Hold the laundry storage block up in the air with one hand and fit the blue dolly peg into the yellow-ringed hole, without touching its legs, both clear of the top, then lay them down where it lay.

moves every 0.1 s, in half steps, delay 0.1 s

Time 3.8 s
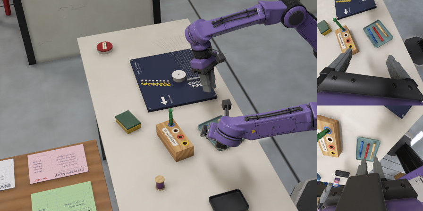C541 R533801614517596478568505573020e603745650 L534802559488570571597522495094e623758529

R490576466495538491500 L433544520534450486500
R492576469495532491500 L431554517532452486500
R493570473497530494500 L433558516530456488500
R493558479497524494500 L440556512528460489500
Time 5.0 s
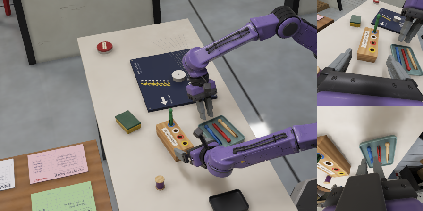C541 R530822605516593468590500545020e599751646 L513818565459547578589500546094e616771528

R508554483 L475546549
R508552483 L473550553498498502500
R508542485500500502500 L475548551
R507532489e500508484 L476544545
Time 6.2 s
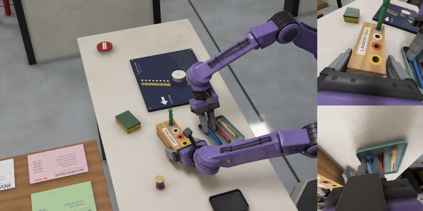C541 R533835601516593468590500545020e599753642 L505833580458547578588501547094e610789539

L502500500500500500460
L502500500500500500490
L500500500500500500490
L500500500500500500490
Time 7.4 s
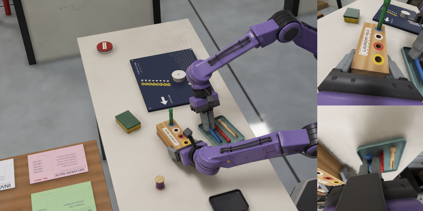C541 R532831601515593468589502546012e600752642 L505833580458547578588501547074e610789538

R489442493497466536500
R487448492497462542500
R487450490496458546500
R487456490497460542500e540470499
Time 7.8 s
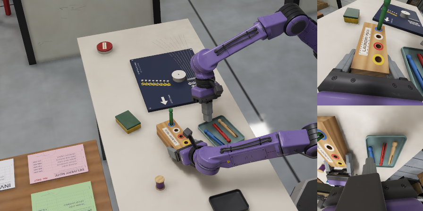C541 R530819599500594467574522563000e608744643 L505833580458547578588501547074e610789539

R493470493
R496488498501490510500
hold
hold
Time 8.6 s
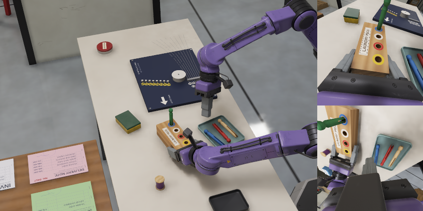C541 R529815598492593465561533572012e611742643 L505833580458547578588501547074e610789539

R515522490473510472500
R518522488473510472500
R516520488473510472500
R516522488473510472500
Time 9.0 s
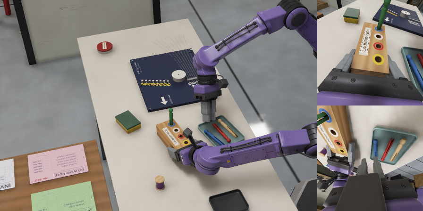C541 R532819596504587450571533563019e605744650 L505833580458547578588500547074e610789538

R515524490475512475500
R513534490477510477500
R511542491480508481500
R507544495488504486500
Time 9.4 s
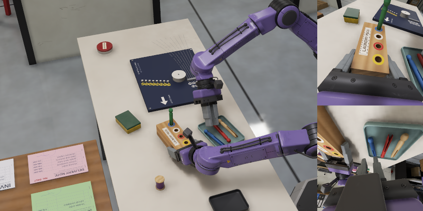C541 R535824594514576437580530553019e599748656 L505833580458547578588501547074e610789539

R504536499
R502522500
hold
hold
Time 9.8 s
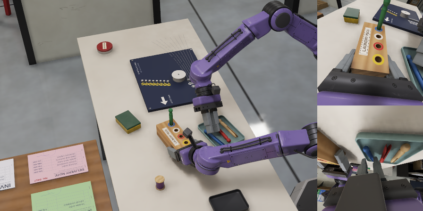C541 R536830593517571432582527550019e595752658 L505833580459547578588500547074e610789539

hold
hold
R500504498500502500500
R500508498
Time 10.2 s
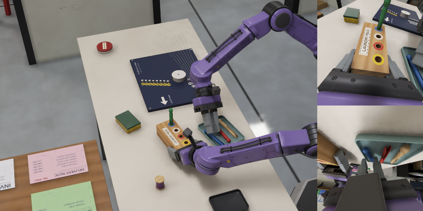C541 R536831593517572432582527550019e595752658 L505833580458547578588500547074e610789539

R500510498500502498500
R500508500
R500506500500500498500
R500504500
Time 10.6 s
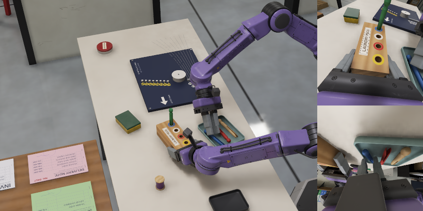C541 R536832593517571432583527549019e595753657 L505833580458547578588501547074e610789539

hold
R502502502
hold
R504500502
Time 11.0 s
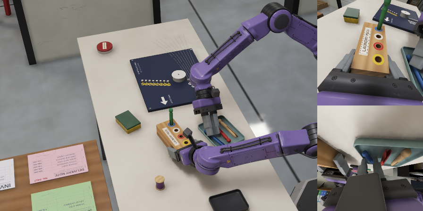C541 R536833593517571432583526549019e594753657 L505833580459547578588501547074e610789539

R506500503502500498500
R506500503502500496500
R504502502505500493500
R502502500508500487500
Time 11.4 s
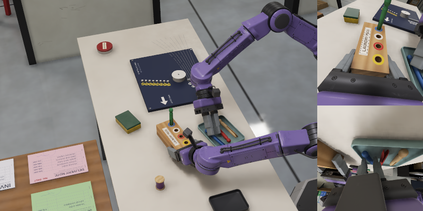C541 R537833593518572433583525549019e595752658 L505833580458547578588500547074e610789539

R502504500510500483500
R500502500511500481500
R500504500511500479500
R500502500511500481500
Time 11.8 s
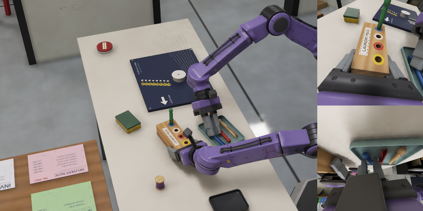C541 R537834593525574437585514550019e593755656 L505833580459547578588500547074e610789539

R500502500510500483500
R500502500507500489500
R500500500505500493500
hold
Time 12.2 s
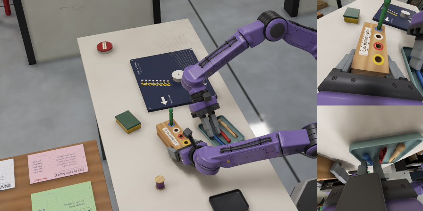C541 R537834593533574442586502551019e590759653 L505833580459547578588500547074e610789539

hold
hold
R500500500500500500481
hold
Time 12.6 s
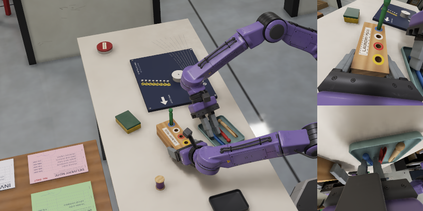C541 R537834593534574442586500551019e590760653 L505833580458547578588500547074e610789539

hold
hold
hold
hold
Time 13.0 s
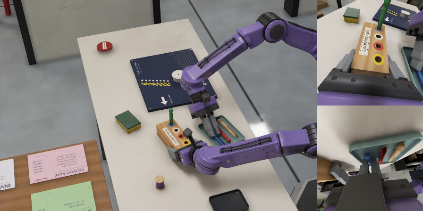C541 R537834593534574442586500551011e590760653 L505833580459547578588500547074e610789539

R498480502500498502500
R496458503499496504500
R494440503498488512500e516476498
R494440501497480522500
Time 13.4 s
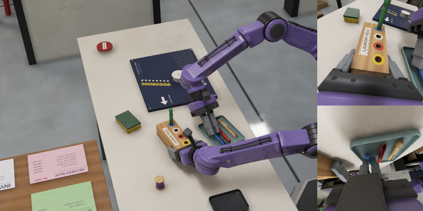C541 R536829594534575443585501552011e591758654 L505833580459547578588500547074e610789539

R494444497496470532500
R493450495495464540500
R491452493494460544500
R489454491494458546500
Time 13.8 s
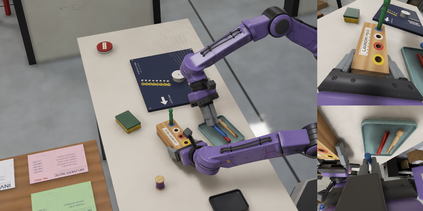C541 R535820594529579446574517565011e594754653 L505833580458547578588500547074e610789539

R487454488496456546500
R487456488496456548500
R485460488496456548500
R483462488494456548500
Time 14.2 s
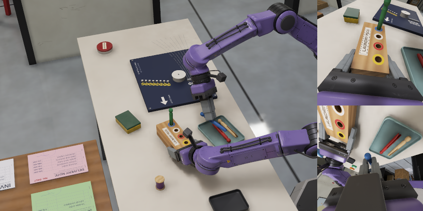C541 R533812592519584450546537581011e598750652 L505833580459547578588500547074e610789539

R482464486494456548500
R480468483494456548500
R480470483494456548500
R478472483494458548500
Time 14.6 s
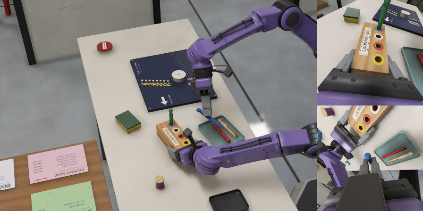C541 R530805589507587450508549587011e601747651 L505833580459547578588500547074e610789539

R478472485494458548500
R478470483494458548500e512490500
R478470483496456548500
R478470481496456548500 L500496500
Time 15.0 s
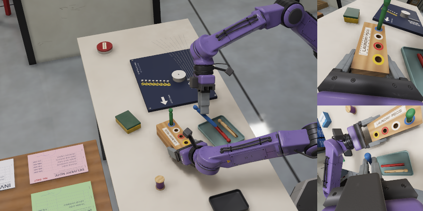C541 R526800586495585447469549582011e603745652 L505833580458547578588500547074e610789539

R480470481494456548500 L500484500
R480468481494456548500 L500468500
R482468482494456548500 L502446500
R482468482494458548500 L506432499
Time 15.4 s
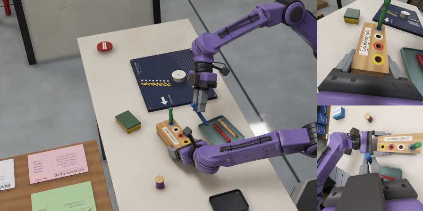C541 R521795582486580442435536566011e604744654 L505831580459548578588500547074e610788539

R482470482494458548500 L514426498
R484470484494460546500 L521428497
R486472484495464540500 L527438495
R488476486496468534500 L527452495
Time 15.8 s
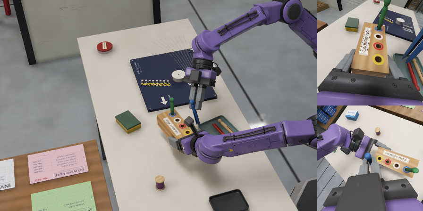C541 R518789579480572434411515544011e602745657 L507819580458547578588501547074e612777537

R493486489497480522500 L521472497
hold
R500498500
hold
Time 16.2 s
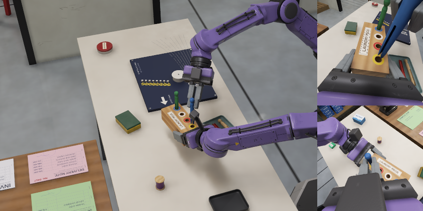C541 R516786577478568430405501530011e600746659 L510813579458547578588501547074e615769535

L500496502502500502500
hold
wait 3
L502496498
R504500501
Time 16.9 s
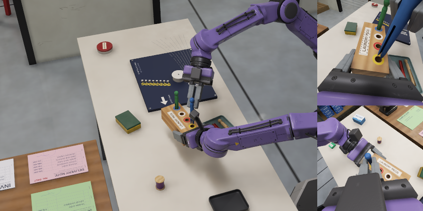C541 R516786577478568430405501530011e600746659 L510813579458547578588501547074e615770535

R504498501500498502500
R502498500
hold
hold
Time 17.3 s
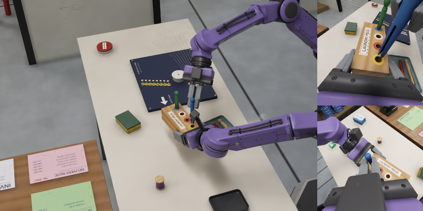C541 R516786577478567429404500530011e600746660 L510813579458547578588501547074e615769535

hold
R502502500
R502506498500500498500
R502510498
R502512498
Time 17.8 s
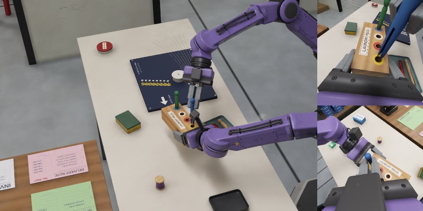C541 R517787577479567429405501530011e600746660 L510813579458547578588501547074e615769535

R502512498
R502512500
R502512500
R500512500
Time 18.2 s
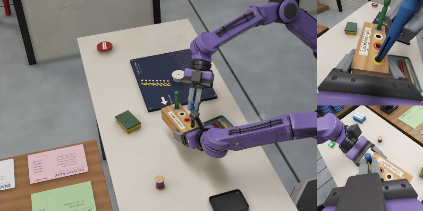C541 R517789577479568429405501530011e600747660 L510813579458547578588501547074e615769535

R500512500
R502512500
R502512500
R502512500
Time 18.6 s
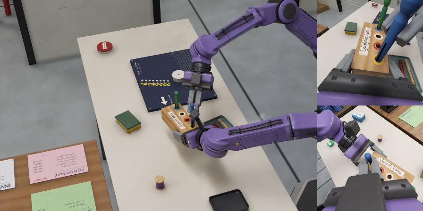C541 R517792577479568429405501530011e599747660 L510813579458547578588501547074e615769535

R502512500
R502512500
R502512500
R502512500
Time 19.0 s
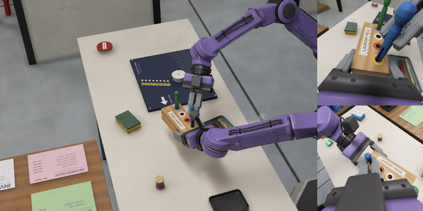C541 R517794577479568429405501530011e599747660 L510813579458547578588501547074e615769535

R502512500
R502512500
R502512500
R502512500
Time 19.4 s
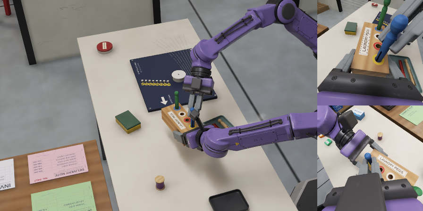C541 R517797577479567429405501530011e598748661 L510813579458547578588501547074e615769535

R502510500
hold
hold
hold
R502502500500500500514
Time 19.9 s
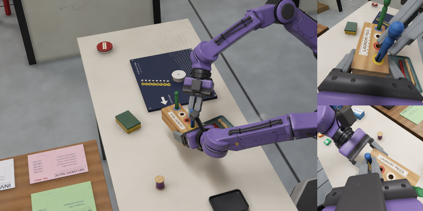C541 R517798577479567429405501530011e598748661 L510813579458547578588501547074e615769535

hold
hold
L500498500502500500500
R502496502
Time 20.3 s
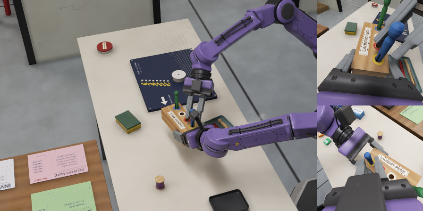C541 R517798577479567429405501530025e598748661 L510813579458547578588501547074e615769535

R506484513
R511470528 L500500500
R515452542 L492512503
R516440550500500500540 L481528506
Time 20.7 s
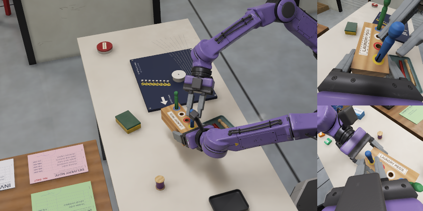C541 R517796579479567429405501530025e599747663 L510813579458547578588501547074e615770535

R517430555500500500540 L475552507
R515426552502500500540 L473566505
R516428546502500500535 L481570504
R513436538 L490566501504498502500
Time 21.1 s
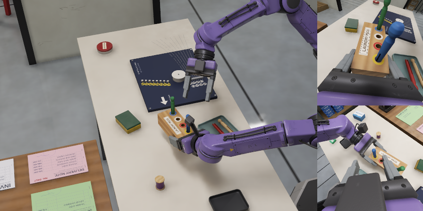C541 R520784589478567429405501530067e605742670 L506822580459547578588500547074e611780537

R509460523 L498552500
L500538500
L502520500
L500508498500500500500
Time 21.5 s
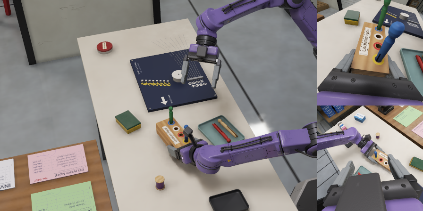C541 R522776594478568430405501530094e608740672 L505832581458546578588501547074e610788538

R502498500
hold
hold
hold
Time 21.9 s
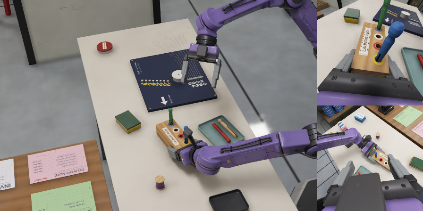C541 R522776594478568430405501530094e608740672 L505833580458547578588500547074e610789538

hold
hold
R498500498
hold
hold
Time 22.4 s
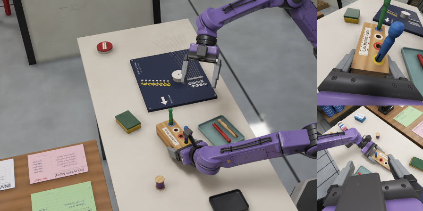C541 R522776594478568430405501530094e608740672 L505833580458547578588500547074e610789538

hold
L500498500
hold
hold
hold
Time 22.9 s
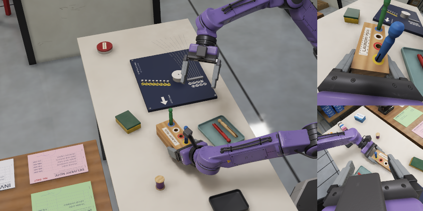C541 R522776593478568430405501530094e607740672 L505833580458547578588500547074e610789538

hold
hold
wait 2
L500498500502500500520
L500500500500500500500
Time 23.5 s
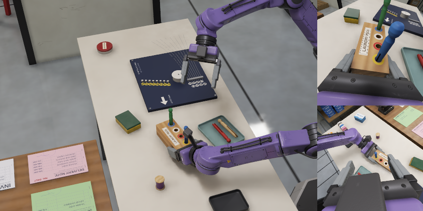C541 R522776593478568430405501530094e607740672 L505833580458547578588500547074e610789538

hold
hold
hold
hold
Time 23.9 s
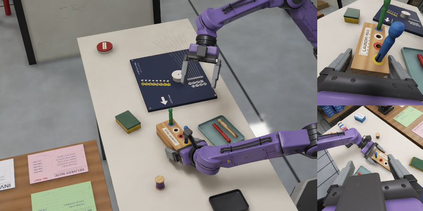C541 R522776593478568430405501530094e607740672 L505833580458547578588500547094e610789538

hold
L506492489
L516482472
L524464455
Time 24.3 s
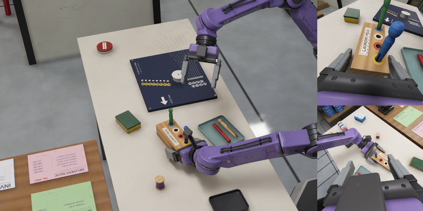C541 R522776593478568430405501530094e607740672 L505833580458547578588500547094e610788538

L531448446
L531432444
L529420449
L524418457
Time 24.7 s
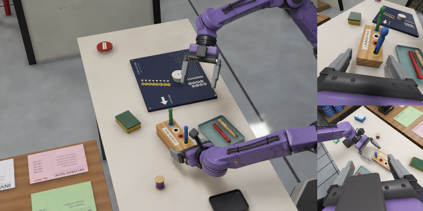C541 R522776593478568430405501530094e607740672 L510824571457546578588501548094e614776530

L519424464
L513446477
L506472489
hold
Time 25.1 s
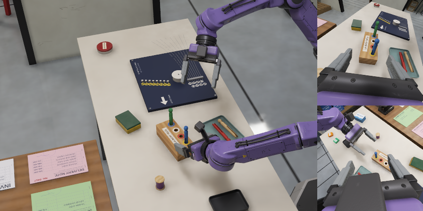C541 R522776593478568430405501530094e607740672 L514810564458546578588501548094e619767526

L500500500
hold
hold
hold
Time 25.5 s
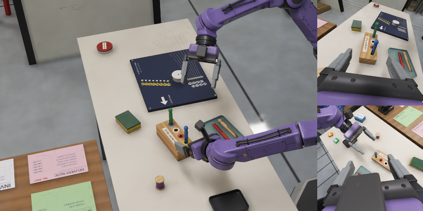C541 R522776593478568430405501530094e607740672 L514810564458547578588500547094e619767526

hold
hold
hold
hold
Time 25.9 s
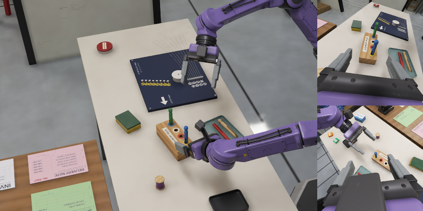C541 R522776593478568430405501530094e607740672 L514810564458547578588500547094e619767526

hold
hold
hold
hold
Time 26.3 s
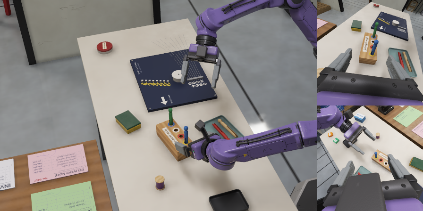C541 R522776593478568430405501530094e607740672 L514810564458547578588500547094e619767526

done
